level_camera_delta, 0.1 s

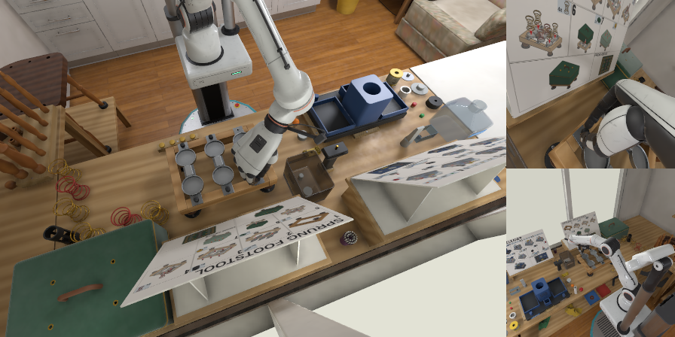R 1 666 317, -1 100 4, -74 2 -67, 0, tips 21 51 177, 23 81 178, 10 62 95, -15 59 84, -31 58 76. Base. Camera 798, -2 89 46, 100 2 0

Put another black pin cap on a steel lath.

R501505499500500500500t500505498i500495498m500500500r500500500l501500500 B500500500
